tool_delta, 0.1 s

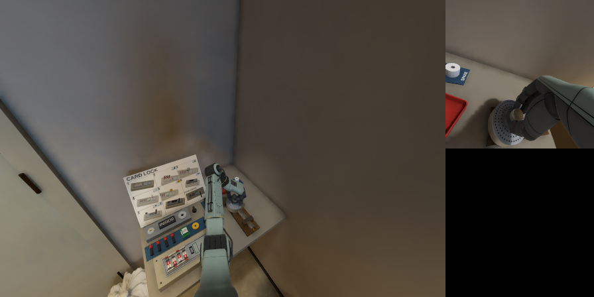R 74 738 593, 0 100 -1, 100 0 1, 27, tips 20 31 149, 31 78 150, 8 77 150, -13 49 79. Base. Camera 1711, 0 54 84, 100 0 0

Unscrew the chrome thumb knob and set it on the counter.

R500499500500500500483t501513497i499496499m500497498r500500496 B500500500
